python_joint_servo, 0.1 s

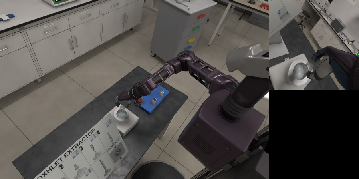R joints 77 29 -108 109 34 -54 71, 471 13 901, 0 0 -100, 85 52 -1, 38, tips 13 14 104, 20 65 105, 5 65 106, -9 34 56, -18 33 50. Torso joints 732. Base. Camera 77 432 1709, 41 -52 -75, -69 -71 12
arm.servo_j([1.348, 0.505, -1.882, 1.895, 0.599, -0.936, 1.235])
arm.gripper.move(0.038)
arm.move_thumb(0.013, 0.014, 0.104)
arm.move_index(0.020, 0.065, 0.105)
arm.move_middle(0.005, 0.065, 0.106)
arm.move_ring(-0.009, 0.034, 0.056)
arm.move_little(-0.018, 0.033, 0.050)
torso.move(0.732)
base.move(0.000, 0.000, 0.000)

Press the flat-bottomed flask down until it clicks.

arm.servo_j([1.345, 0.507, -1.883, 1.894, 0.595, -0.934, 1.235])
arm.gripper.move(0.027)
arm.move_thumb(0.013, 0.019, 0.104)
arm.move_index(0.019, 0.063, 0.105)
arm.move_middle(0.005, 0.062, 0.105)
arm.move_little(-0.018, 0.033, 0.049)
base.move(0.000, 0.000, -0.001)
